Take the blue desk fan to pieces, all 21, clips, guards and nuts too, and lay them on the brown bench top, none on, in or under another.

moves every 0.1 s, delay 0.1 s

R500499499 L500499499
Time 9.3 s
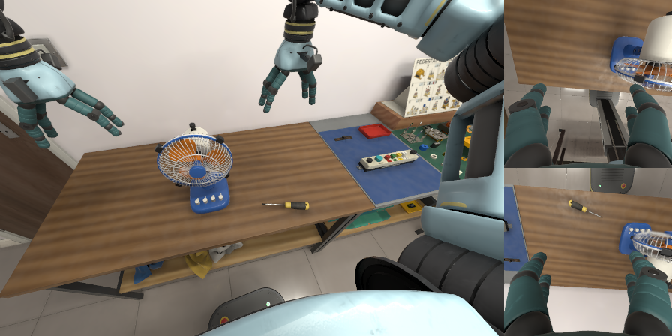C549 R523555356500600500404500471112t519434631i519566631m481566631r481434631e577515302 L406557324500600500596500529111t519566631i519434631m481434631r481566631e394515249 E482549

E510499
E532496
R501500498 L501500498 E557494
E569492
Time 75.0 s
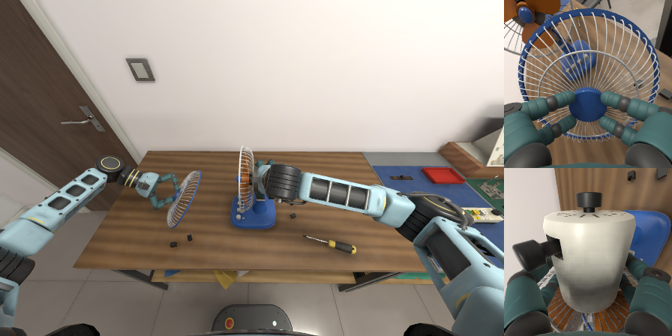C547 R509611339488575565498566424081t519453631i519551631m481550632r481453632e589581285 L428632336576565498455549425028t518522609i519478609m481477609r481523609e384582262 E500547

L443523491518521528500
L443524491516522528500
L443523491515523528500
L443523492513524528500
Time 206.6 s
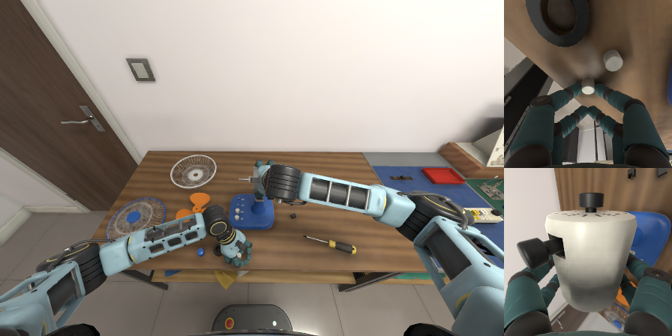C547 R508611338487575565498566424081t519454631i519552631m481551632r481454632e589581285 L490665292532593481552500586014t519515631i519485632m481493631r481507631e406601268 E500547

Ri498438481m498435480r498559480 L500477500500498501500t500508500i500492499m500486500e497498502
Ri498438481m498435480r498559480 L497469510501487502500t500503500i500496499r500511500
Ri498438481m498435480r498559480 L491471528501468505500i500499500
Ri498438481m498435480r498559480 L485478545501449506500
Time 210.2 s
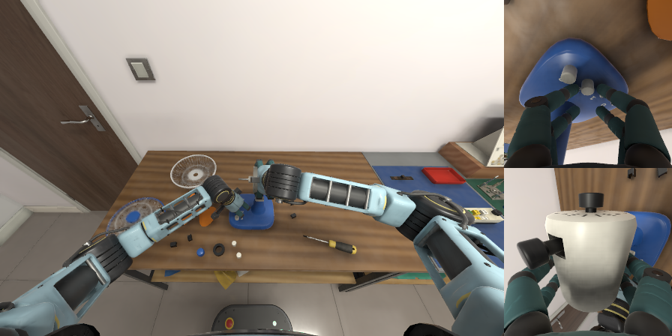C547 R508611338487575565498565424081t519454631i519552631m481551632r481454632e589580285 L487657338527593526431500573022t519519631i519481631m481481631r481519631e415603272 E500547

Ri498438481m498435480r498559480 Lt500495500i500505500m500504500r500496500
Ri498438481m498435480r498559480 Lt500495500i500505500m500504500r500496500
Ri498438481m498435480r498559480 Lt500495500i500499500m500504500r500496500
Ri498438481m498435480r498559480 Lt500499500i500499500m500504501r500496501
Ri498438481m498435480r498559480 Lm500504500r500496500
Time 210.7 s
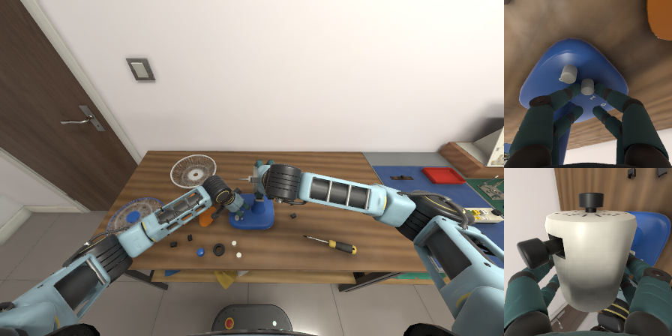C547 R508611338487575565498565424081t519454631i519552631m481551632r481454632e589580285 L487657338527593526431500573014t519515632i519484632m481486631r481515631e415603273 E500547

Ri498438481m498435480r498559480 Lm500504500r500496500
Ri498438481m498435480r498559480 Lm500505500r500495500
Ri498438481m498435480r498559480 Lm500505500r500495500
Ri498438481m498435480r498559480 Lm500505500r500495500
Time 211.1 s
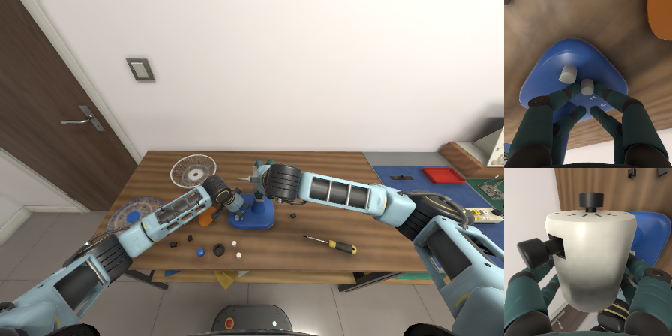C547 R508611338487575565498565424081t519454631i519552631m481551632r481454632e589580285 L487657338527593526431500573015t519514632i519483631m481490631r481510631e415603273 E500547

Ri498438481m498435480r498559480 Lt500498499i500503499m500501499r500499499
Ri498438481m498435480r498559480 Lt500483493i500524489m500521488r500479488
Ri498438481m498435480r498559480 Lt500470482i500542471m500538468r500462468
Ri498438481m498435480r498559480 Lt500464473i500549455m500544453r500456453
Ri498438481m498435480r498559480
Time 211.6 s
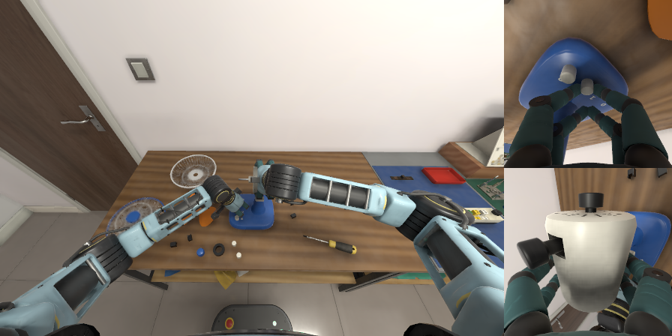C547 R508611338487575565498565424081t519454631i519552631m481551632r481454632e589580285 L487657338527593526431500573010t518512630i519485631m481495630r481505630e415603272 E500547

Ri498438481m498435480r498559480 Lt500466475
Ri498438481m498435480r498559480 L499497498t500467476
Ri498437481m498435480r498559480 L499496498
Ri498437481m498435480r498559480 L499494498
Ri498437481m498435480r498559480 L500493498
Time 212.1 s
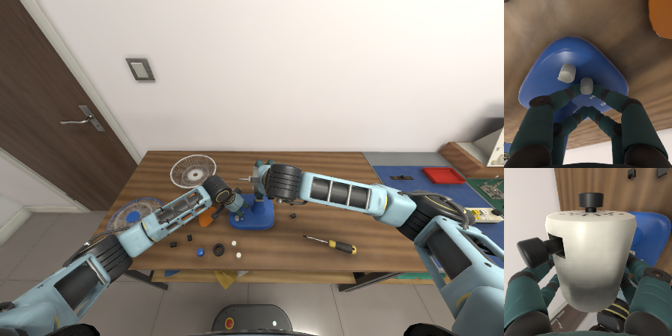C547 R508611338487575565499565424081t519454631i519552631m481551632r481454632e589580285 L487657338527593526431500573008t518510629i519486630m481496629r481504629e415603272 E500547

Ri498437481m498435480r498559480 L499492498
Ri498437481m498435480r498559480 L500492499
Ri498437481m498435480r498559480
Ri498438481m498435480r498559480 L500497499t501469478i500548455
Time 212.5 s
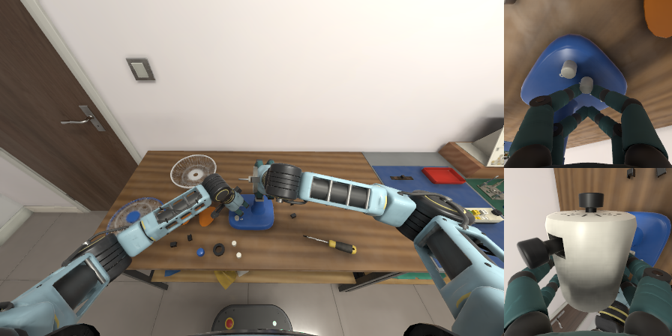C547 R508611338487575565498565424081t519454631i519552631m481551632r481454632e589580285 L487655338527593526431500573007t518509629i519486630m481496629r481504629e415602273 E500547

Ri498438481m498435480r498559480
Ri498437481m497435480r498559480 Li500539462m500543454r500457454
Ri498437481m497435480r498559480 Lt500475482i500539463
Ri498438481m497436480r497559480 Lt499506506i500497504m500500502r500500502
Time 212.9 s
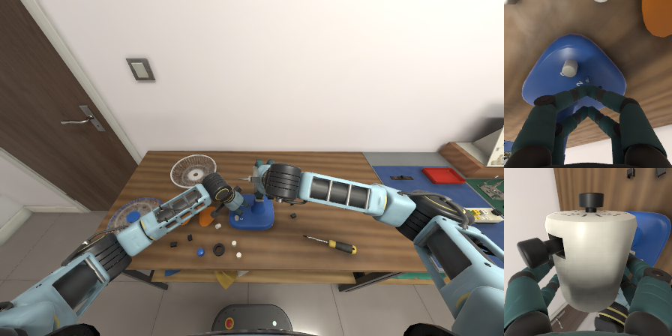C547 R508611338487575565498565424081t519454631i519552631m481551632r481454632e589580285 L487654339527593526431500573000t519503626i519494627m481496629r481504629e415602273 E500547

Ri498438481m497436480r497559480
Ri498438481m497435480r497559480 Lt500503504i500499503
Ri497438481m497436480r497559480 Lt500498501i500503501
Ri497438481m497436481r497558481 Lt500497499i500504499m500507497r500493497
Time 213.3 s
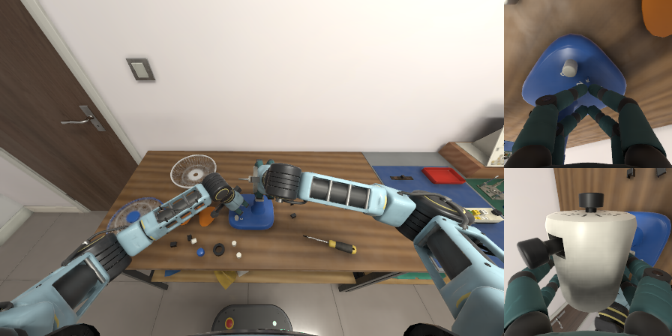C547 R508611338487575565498565424081t519454631i519552631m481551632r481454632e589580285 L487654338527593526431500573000t518508631i519492631m481493632r481507632e415602273 E500547

Ri497438481m497436481r497558481 Lt500482490i500526484m500529481r500470481
Ri497438481m497436481r497558481 Lt500477485i500534475m500536473r500463473
Ri497438481m497436481r497558481 Lt500484491i500525484m500528482r500472482
Ri497438481m497436481r497558481 Lt500491495i500515491m500518489r500482489
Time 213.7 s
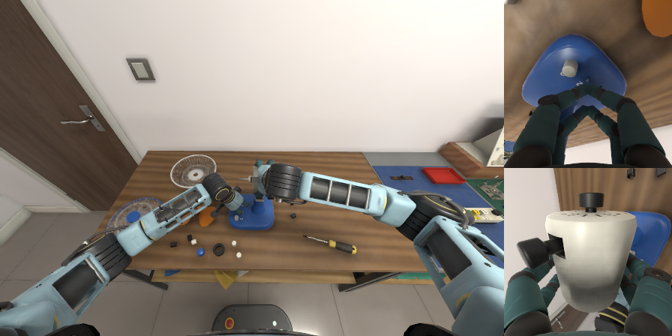C547 R508611338487575565498565424081t519454631i519552631m481551632r481454632e589580285 L487654338527593526431500573000t519505630i519495630m481495631r481505631e415602273 E500547

Ri497438481m497436481r497558481 Lt500498499i500505497m500508496r500492496
Ri497438481m497436481r497558481 Lt500501500i500501499m500504498r500497498
Ri497438481m497436481r497558481 Lt500501500i500501499
Ri497438481m497436481r497558481
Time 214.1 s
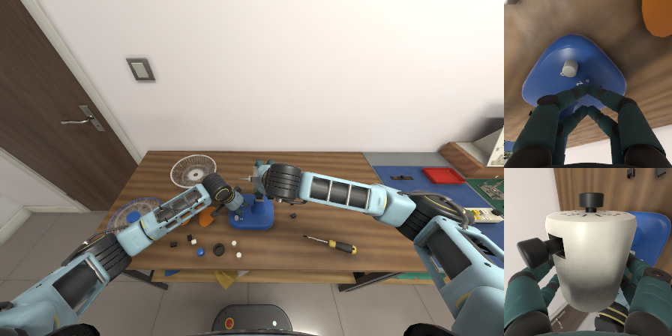C547 R508611338487575565498565424081t519454631i519552631m481551632r481454632e589580285 L487654338527593526431500573000t519506630i519493630m481494631r481506631e415602273 E500547

Ri497438481m497436481r497558481 Lm500504497r500496497
Ri497438481m497436481r497558481
Ri497438481m497436481r497558481
Ri497438481m497436481r497558481 Lt500499499r500496498
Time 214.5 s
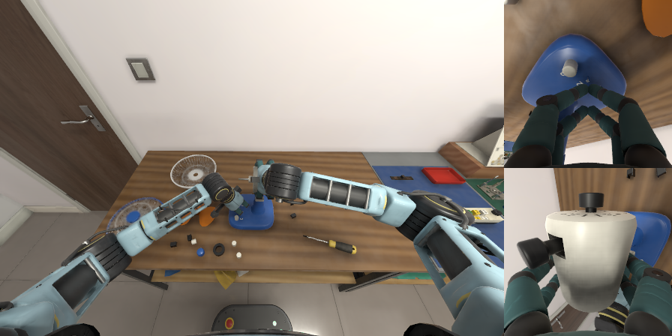C547 R508611338487575565498565424081t519454631i519552631m481551632r481454632e589580285 L487654338527593526431500573000t519507630i519493630m481494631r481507631e415602273 E500547

Ri497438481m497436481r497558481
Ri497438481m497436481r497558481 L500496493t500499500m500502499r500497499
Ri497438481m497436481r497558481 L500487478t500505501i500495500m500495500r500505500
Ri497438481m497436481r497558481 L499481469t500513501i500487501m500485501r500515501
Ri497438481m497436481r497558481 L500484474t500516501i500484501m500481501r500519501
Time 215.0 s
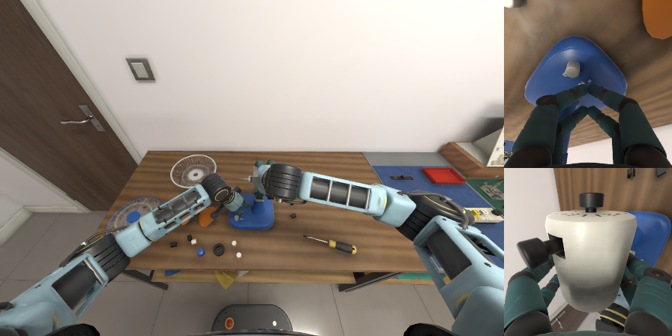C547 R508611338487575565498565424081t519454631i519552631m481551632r481454632e589580285 L487653336527593526431500573000t519508630i519493630m481493630r481507630e414602272 E500547

Ri497437481m497436481r497558481 Lm500486500r500514500
Ri497437481m497436481r497558481 Lt500505500m500493500
Ri497438481m497436481r497558481 Lr500502500
Ri497438481m497436480r497559480 Li500499500
